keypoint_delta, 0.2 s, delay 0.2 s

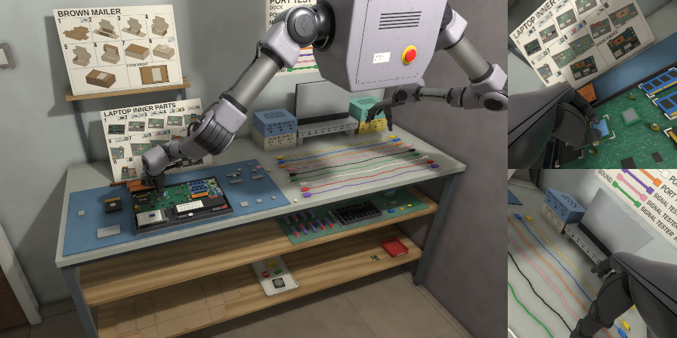R 557 642 1455, 0 100 0, -58 0 81, 96, tips 15 -12 123, 26 105 124, 5 106 125, -16 106 122, -40 102 103. L -353 771 1115, 4 100 2, 49 0 -87, 2, tips 14 -33 125, 21 -56 126, 5 -44 66, -12 -42 58, -28 -40 53. Base. Camera 814, 0 52 86, 100 0 0

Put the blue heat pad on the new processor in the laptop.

R500500500t500500500i500500500m500500500r500500500 L500500500502500496498500504t501502499i501495499m500500507r500502508l500502506 B500500500
